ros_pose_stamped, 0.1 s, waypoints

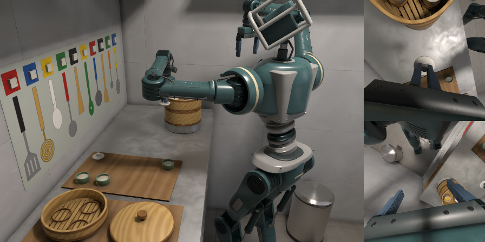R 277 -79 451, 0 0 -100, 0 100 0, 110. L 462 279 233, -1 1 -100, -99 -11 1, 15. Base. Camera -636 999 711, 73 -55 -41, -60 -80 1
right_pose: {position: {x: 0.2771, y: -0.0788, z: 0.4508}, orientation: {x: -0.001, y: -1.000, z: 0.000, w: 0.001}}
right_gripper: {position: 0.1100}
left_pose: {position: {x: 0.4615, y: 0.2791, z: 0.2329}, orientation: {x: 0.745, y: -0.667, z: -0.006, w: 0.001}}
left_gripper: {position: 0.0145}
base: {forward: 0.0000, left: 0.0000, turn_left: 0.000}

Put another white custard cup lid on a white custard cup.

right_pose: {position: {x: 0.2774, y: -0.0789, z: 0.4499}, orientation: {x: -0.001, y: -1.000, z: 0.000, w: 0.001}}
left_pose: {position: {x: 0.4710, y: 0.2403, z: 0.2411}, orientation: {x: 0.745, y: -0.667, z: -0.002, w: -0.001}}
left_gripper: {position: 0.0086}
base: {forward: 0.0000, left: 0.0001, turn_left: 0.000}
